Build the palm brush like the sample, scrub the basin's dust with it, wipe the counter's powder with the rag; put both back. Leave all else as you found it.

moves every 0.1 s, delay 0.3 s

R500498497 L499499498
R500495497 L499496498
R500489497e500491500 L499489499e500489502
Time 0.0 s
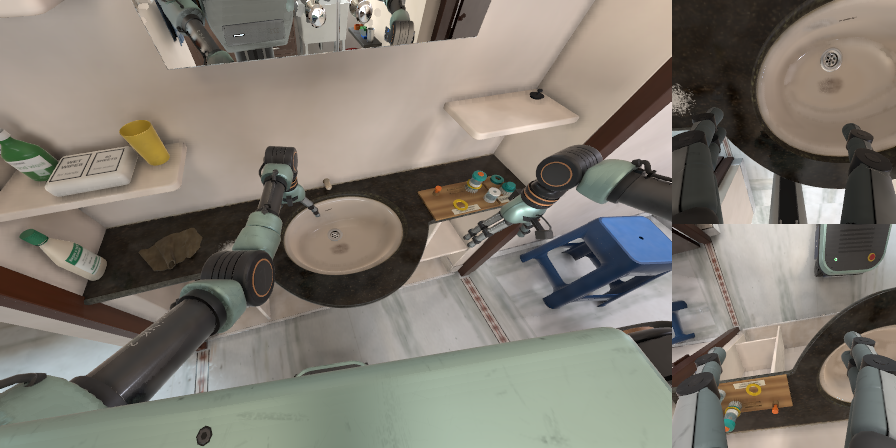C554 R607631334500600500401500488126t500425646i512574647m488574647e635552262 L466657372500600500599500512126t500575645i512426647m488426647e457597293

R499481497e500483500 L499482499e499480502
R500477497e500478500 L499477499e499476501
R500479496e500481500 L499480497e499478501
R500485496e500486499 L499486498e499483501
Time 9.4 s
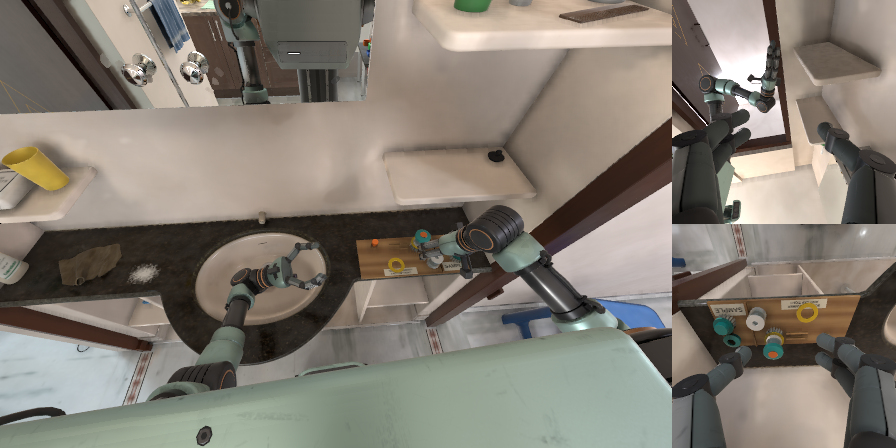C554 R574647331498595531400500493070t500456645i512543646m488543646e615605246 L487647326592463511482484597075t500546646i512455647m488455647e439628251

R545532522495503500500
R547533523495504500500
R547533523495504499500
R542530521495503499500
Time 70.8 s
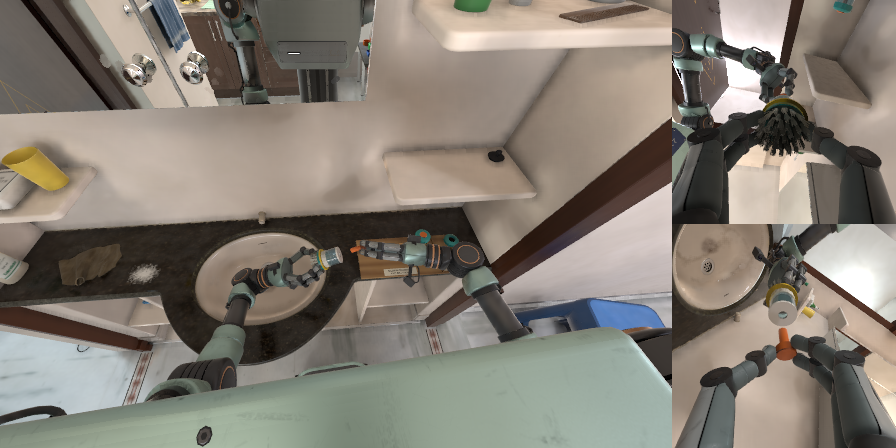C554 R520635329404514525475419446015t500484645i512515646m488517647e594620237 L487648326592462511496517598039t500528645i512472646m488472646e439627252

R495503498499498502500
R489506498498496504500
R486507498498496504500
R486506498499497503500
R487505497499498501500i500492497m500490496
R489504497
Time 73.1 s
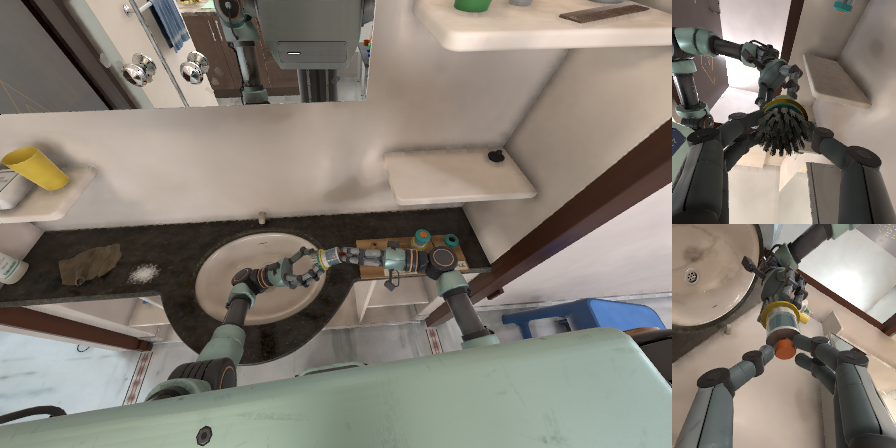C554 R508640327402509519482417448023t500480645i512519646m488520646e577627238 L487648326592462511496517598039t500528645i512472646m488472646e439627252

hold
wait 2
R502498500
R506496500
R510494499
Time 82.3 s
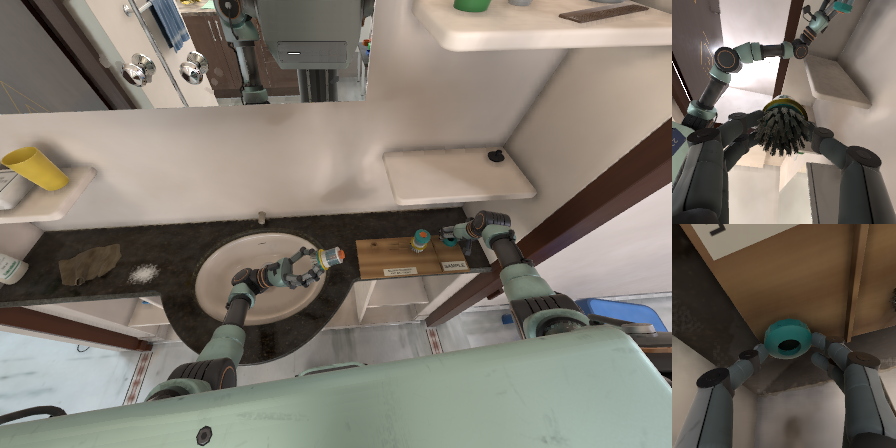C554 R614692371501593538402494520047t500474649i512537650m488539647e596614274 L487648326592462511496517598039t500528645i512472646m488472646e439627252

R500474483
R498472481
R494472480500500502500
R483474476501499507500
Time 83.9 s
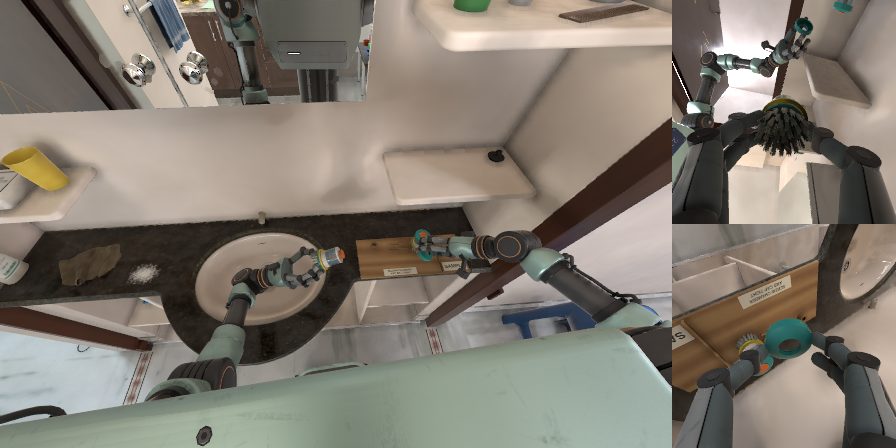C554 R571659339450577540418443506046t500474648i512537651m488539647e625592243 L487648326592462511496518598039t500528645i512472646m488472646e439627252

R449478490501494519500
R449477490500494519500
R450478490500494518500
R452479490500494517500
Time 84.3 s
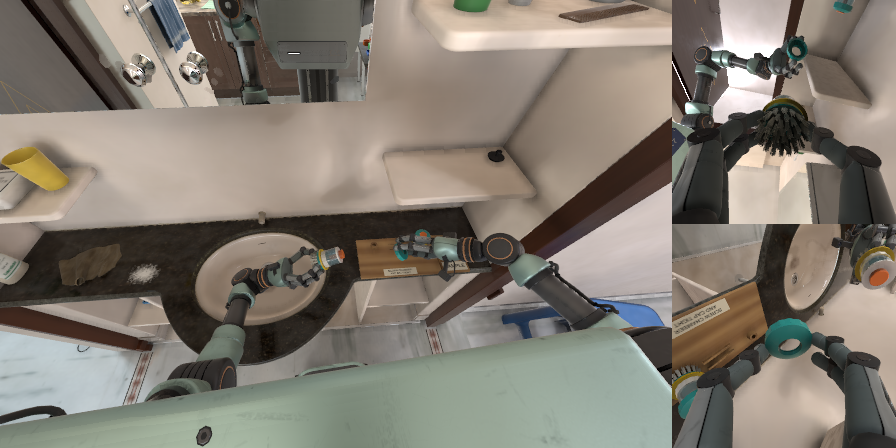C554 R549649335428560536436423500046t500474648i512537651m488539647e619600240 L487648326592462511496518598039t500528645i512472646m488472646e439627252

R458482491500495515500
R470487493500496511500
R481492495500497507500
R492496497
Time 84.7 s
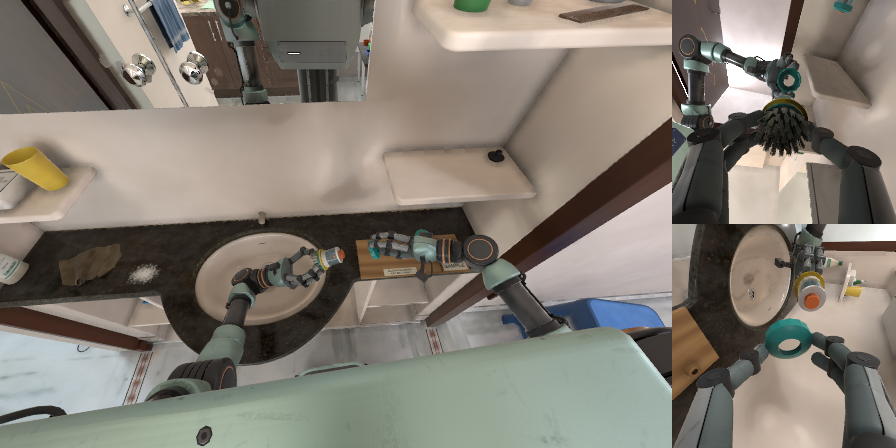C554 R526639331411536529461408495046t500474648i512537651m488539647e599617238 L487648326592462511496518598039t500528645i512472646m488472646e439627252

R498498498500500501500
hold
hold
hold
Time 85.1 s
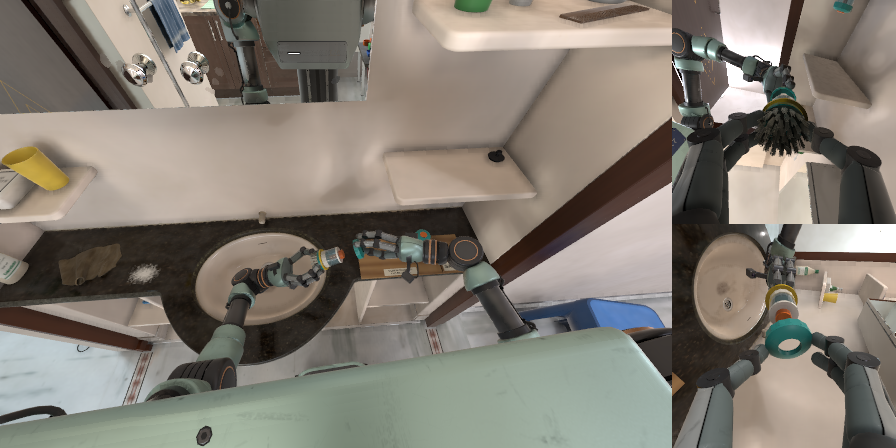C554 R519636330408528526469405494046t500474648i512537651m488539647e594621238 L487648326592462511496518598039t500528645i512472646m488472646e439627252

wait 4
R500500499
hold
hold
hold
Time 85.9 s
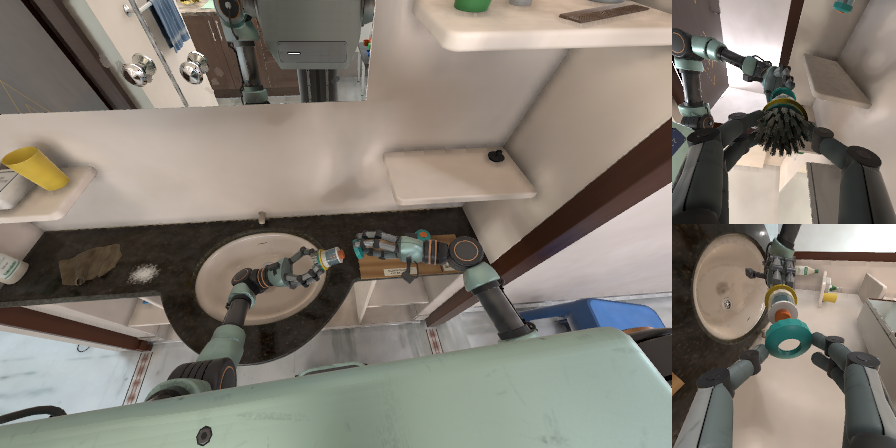C554 R519636330408528526470405494046t500474648i512537651m488539647e594621238 L487648326592462511496518598039t500528645i512472646m488472646e439627252

R494502498500499501500
R488505498499498502500
R483507498499498503500
R481508498499498503500
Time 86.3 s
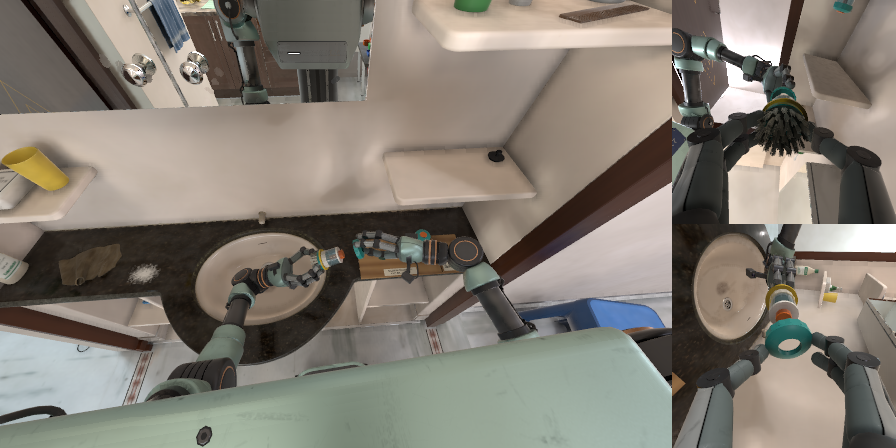C554 R519636330408528526470405494046t500474648i512537651m488539647e594621238 L487648326592462511496518598039t500528645i512472646m488472646e439627252

R483506498
R488504497
R491503497
R492503497
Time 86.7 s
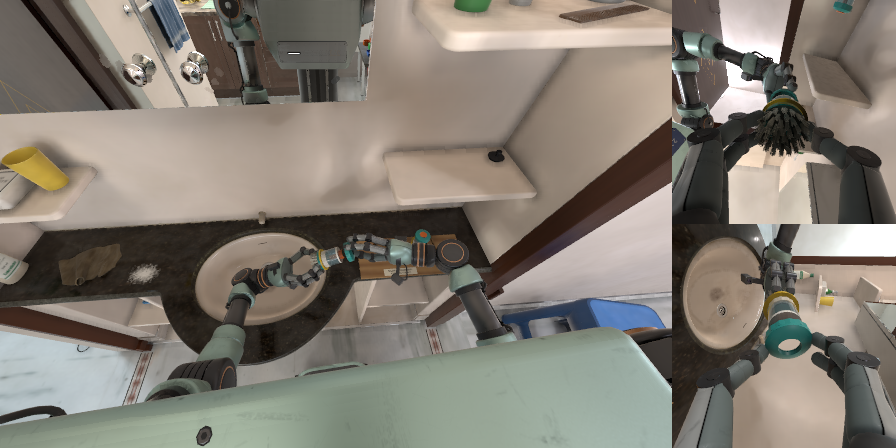C554 R512640330406524523474404494046t500474648i512537651m488539647e584625238 L487648326592462511496518598039t500528645i512472646m488472646e439627252

R492502498
R493502498
R496501499
hold
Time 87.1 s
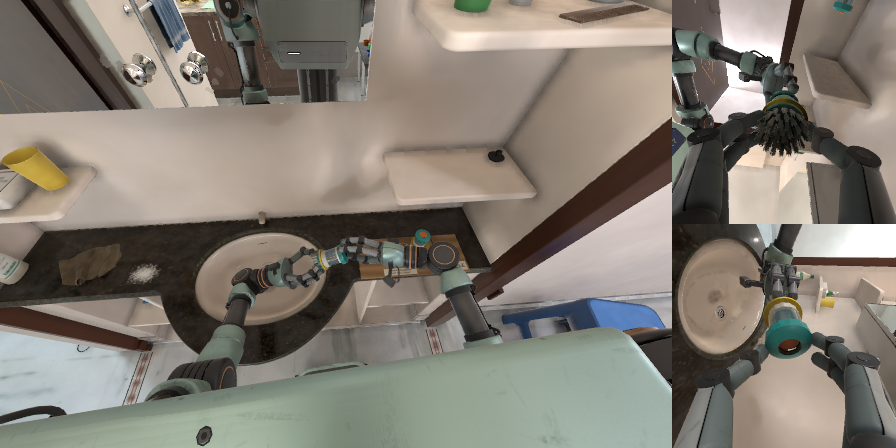C554 R508641329406524523474404494046t500474648i512537651m488539647e578627237 L487648326592462511496517598039t500528645i512472646m488472646e439627252

L502498499500500500500
hold
R499500499499500500500 L502498499502499500500
R498500498496501499500 L502498499510496501500
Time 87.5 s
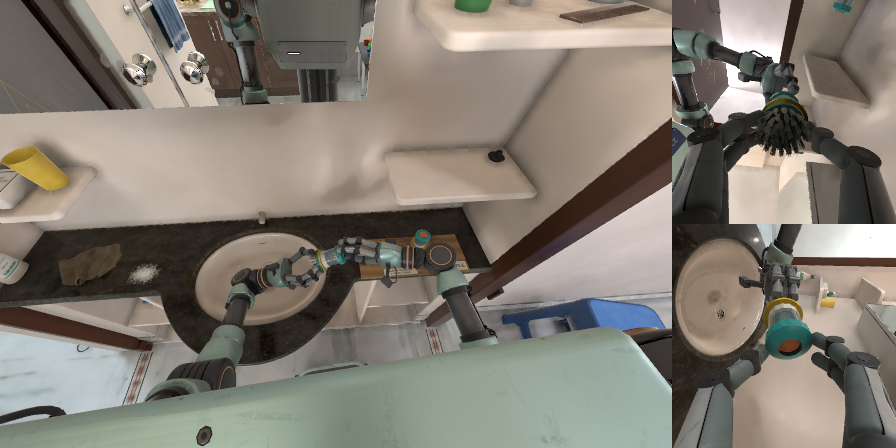C554 R507642329406524523474404494046t500475648i512537651m488539647e576627237 L486648326592462511496518598039t500528645i512472646m488472646e439627252

R498500498492503499500 L502498499520492503500
R499500497488505498500 L502497499534487504500
R499500497484506497500 L502497499544483506500
R499499497482507497500 L502497499549481507500
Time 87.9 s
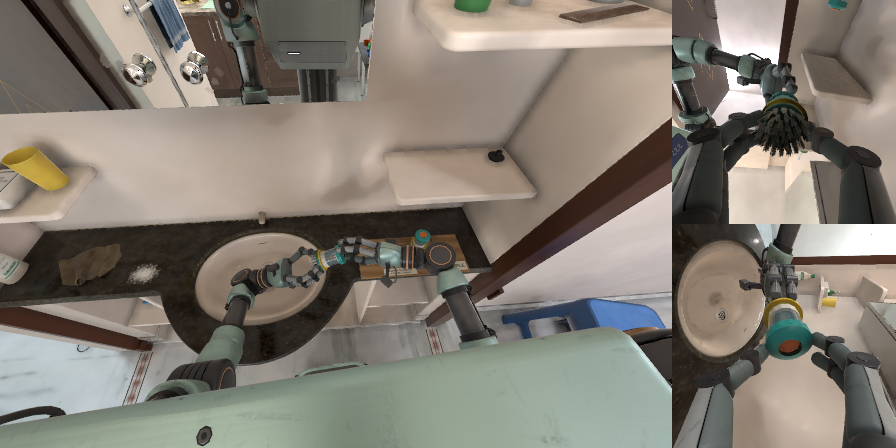C554 R507642329406525523473404498046t500475648i512537651m488539647e576627237 L486648325592462511492509599039t500528645i512472646m488472646e439627252

R499499497482508497500 L502497499550480507500
R499500497482508497500 L502498499551480507500
R498500497482507498500 L501498499550481507500
R498499497482507498500 L501498499550481507500
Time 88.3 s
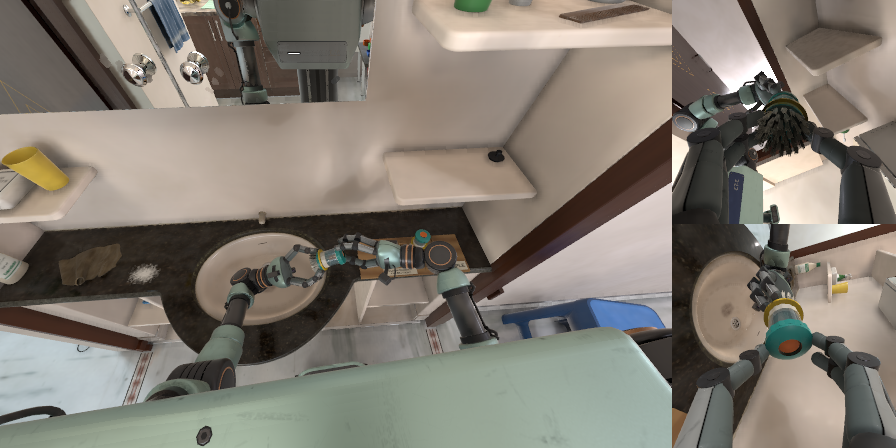C554 R507642328409534525472407522046t500475648i512537651m488539647e575627236 L486648325592463510471449581039t500528645i512472646m488472646e439627252

R499499497482507497500 L502498499549481507500
R499499497482507497500 L502498499550480507500
R499499497482507498500 L502498499550481506500
R499499497482507498500 L502498498551481507500
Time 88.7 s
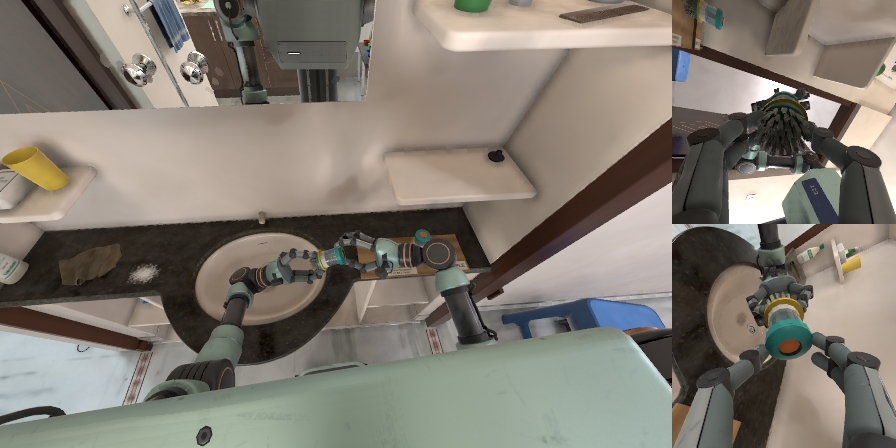C554 R507642328413543524473417548046t500475648i512537651m488539647e573628236 L486648325593464510463409518039t500528645i512472646m488472646e438627252

R499499497482507497500 L502498499550481507500
R498498497482507497500 L502499499550480507500
R498498497481507497500 L502498499550480506500
R498498497481507497500 L502498499551480507500
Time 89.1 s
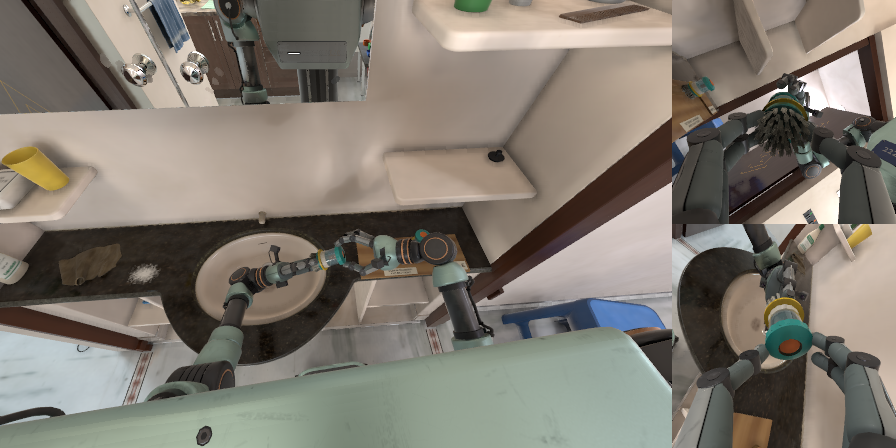C554 R507642327416551521476432570046t500475648i512537651m488539647e571628238 L486648325593465510476420445039t500528645i512472646m488472646e438628251

R499498497482507497500 L502499499551480507500
R499498498482507498500 L502499500549481507500
R498499498482507498500 L503499500550480507500
R498499498482507497500 L502499500549480507500
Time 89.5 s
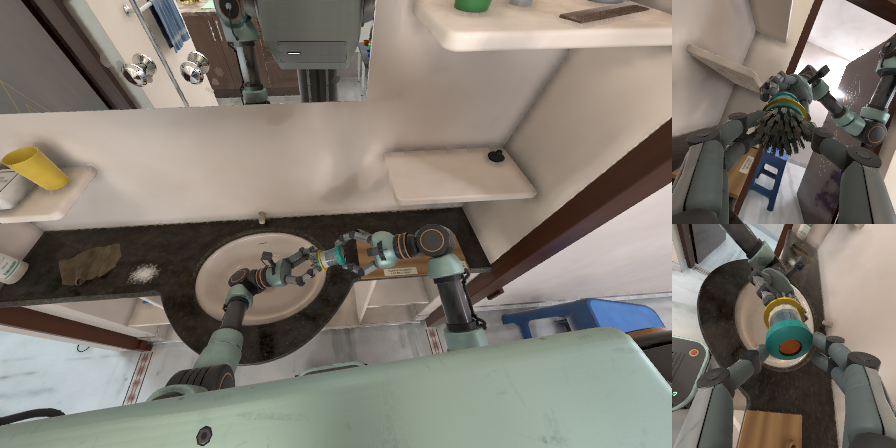C554 R507642326420558515483454587046t500475648i512538651m488539647e567629242 L486648325593465512503476403039t500528645i512472646m488472646e439628250

R498498497481507497500 L502499499550480507500
R498498497482506497500 L502498500550481507500
R499498498482506497500 L502498500550481507500
R499498498482507498500 L502498500549480507500
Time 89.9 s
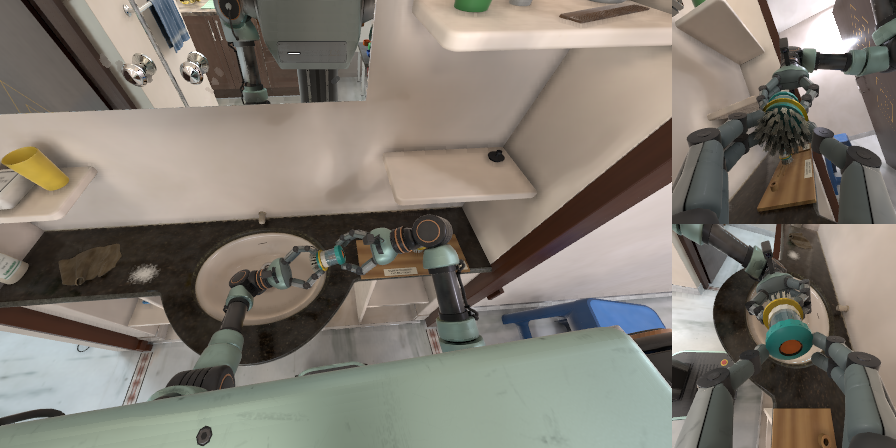C554 R507641326423564508491478597046t500475648i512538651m488539647e564630246 L486648325593465513529545416039t500528645i512472646m488472646e439628249

R498498498482507498500 L502498500550480507500
R498498498482507498500 L502498500550480507500
R498498498482507497500 L502498500549481507500
R498498498481507497500 L502498500551480507500
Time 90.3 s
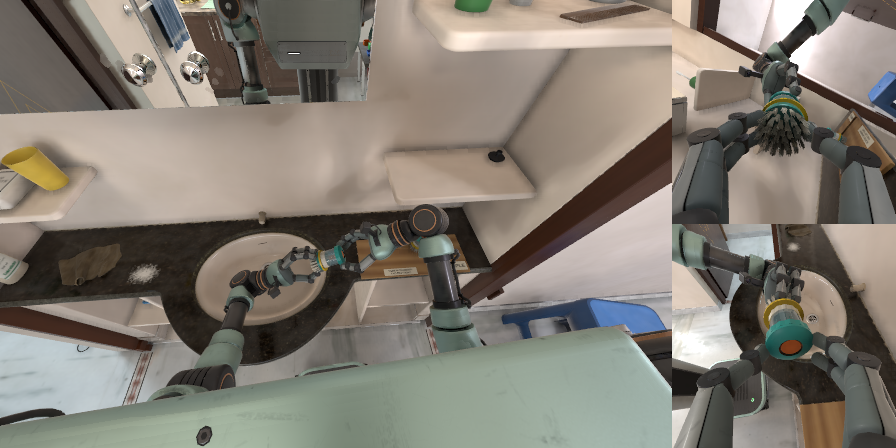C554 R507641325426567498501504600046t500475648i512538651m488539647e561630252 L486648325592464513539589477039t500528645i512472646m488472646e439628250

R498498499483506498500 L502498501548481507500
R499498499486505498500 L502498500540484505500
R499498498489504499500 L502498500529489504500
R502498498 L502498499516494502500
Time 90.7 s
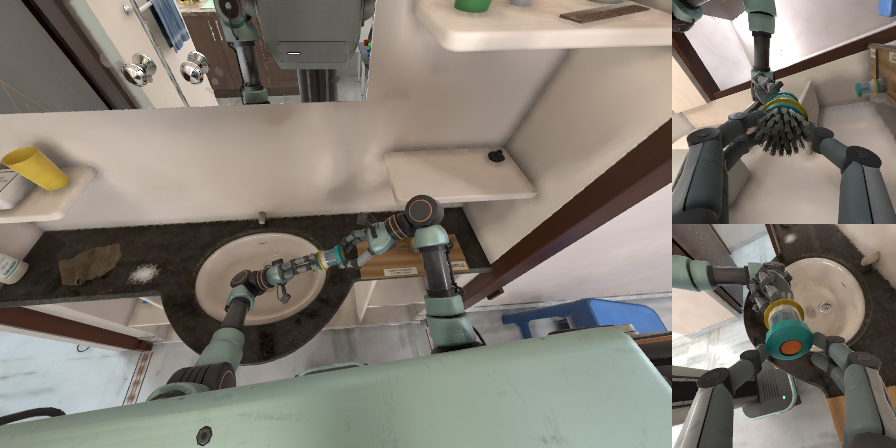C554 R506640325427568488511529595046t500476648i512538651m488539647e559629257 L486648325592462512527582550039t500528645i512472646m488472646e439628251

R505497499498501500500 L502498499506497501500
R506497499
R506496499 L500499499
R505497499
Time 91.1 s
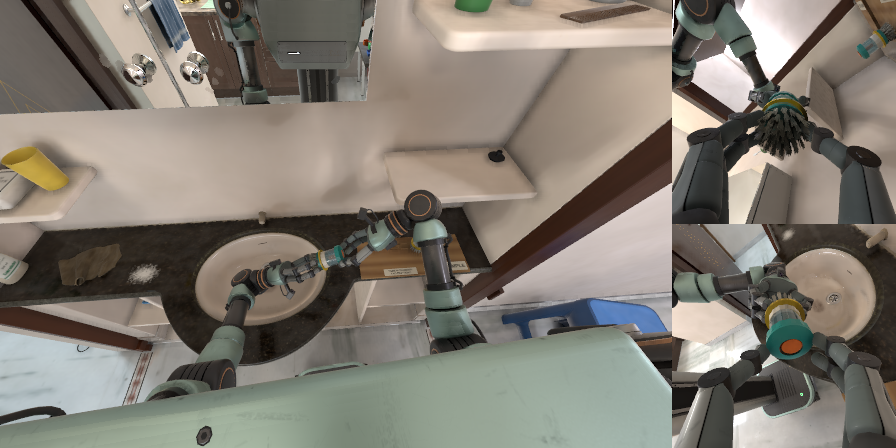C554 R507640325427567483516540590046t500476648i512538651m488539647e559629261 L487648325592462511515560578039t500528645i512472646m488472646e439627252

hold
Rt500506499i500491499
Ri500494500
Rt500505499i500493500
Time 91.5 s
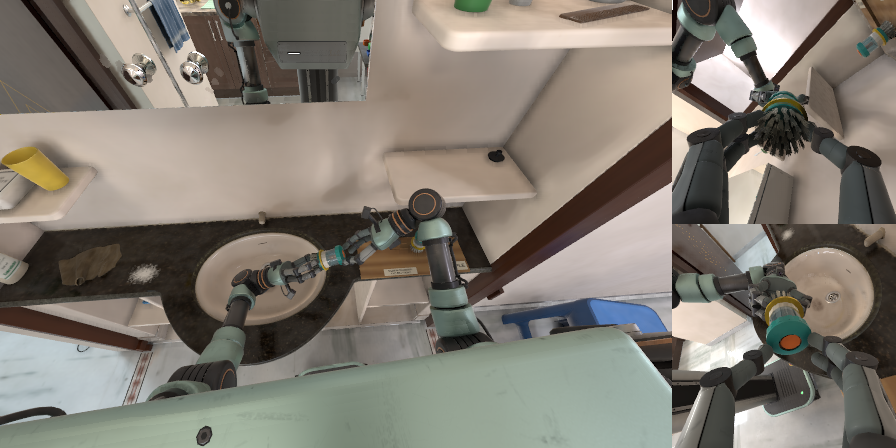C554 R509639325427567483517541590038t500480647i512533650m488539647e562628261 L487648325592462512515560579039t500528645i512472646m488472646e439627251

Rt500505499
Rt500506498
Rt500507498i500491499
Rt500507498
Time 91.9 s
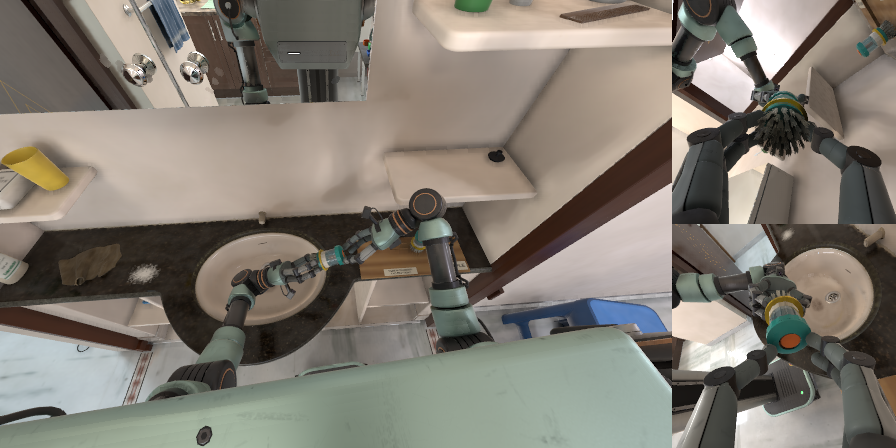C554 R509639325427567483517541590035t500484647i512533651m488539647e562628261 L487648325592462512515560579039t500528645i512472646m488472646e439627251

Ri500493500
Rt500502499i500497500
Rt500499500i500500499
Rt500497500i500501499m500502500
Rt500496500i500503499m500504500
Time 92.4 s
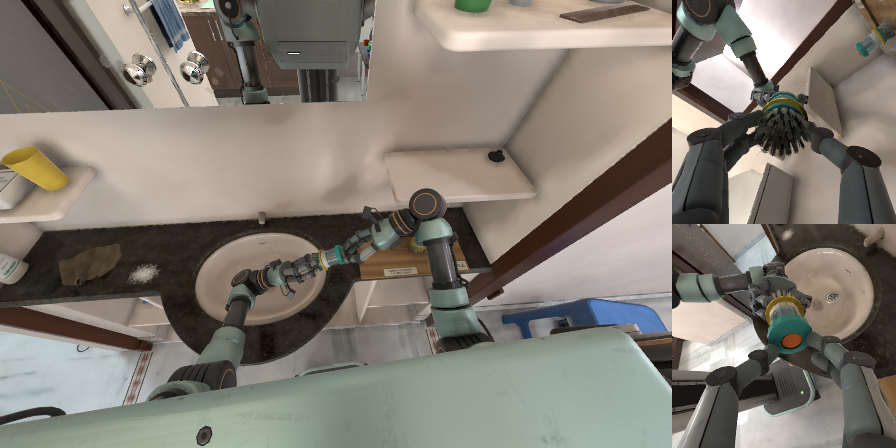C554 R509639325427567483517541590033t500486647i512534651m488539647e562628261 L487648325592462512514560579039t500528645i512472646m488472646e439627251

Rt500495500i500504500m500505500
Rt500482499i500507497m500511500
Rt500475499i500509497m500518500
Rt500480499i500505497m500513500
